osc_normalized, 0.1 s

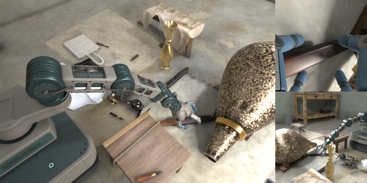R 765 -339 43, 49 -36 -79, 3 -90 43, 94, tips 0 -57 157, 56 0 158, 0 56 157, -57 0 158. Camera 143 -580 1008, 43 47 -77, 74 -68 0

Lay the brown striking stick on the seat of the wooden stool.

[0.000, 0.000, -0.002, 0.000, 0.000, 0.000, -0.11, 0.000, 0.035, 0.000, -0.035, 0.000, 0.000, 0.000, -0.035, 0.000, 0.035, 0.000, 0.000]
